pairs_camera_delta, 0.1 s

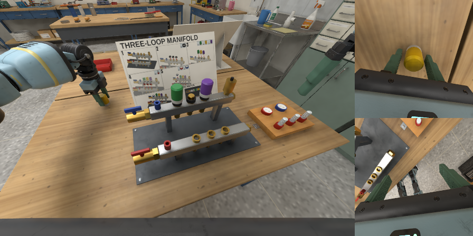R 328 -49 238, -1 66 75, 96 23 -19, 110. L -361 -91 583, -1 67 75, -2 -75 67, 52. Base. Head 0 49. Camera 407, 0 -66 -75

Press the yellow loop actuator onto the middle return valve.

R: position x=+0 y=+0 z=+0 | L: rotation rx=+0.1 ry=+0.0 rz=+0.0 grip=-40 | base forward=+0 left=+0 turn_left=+0.0
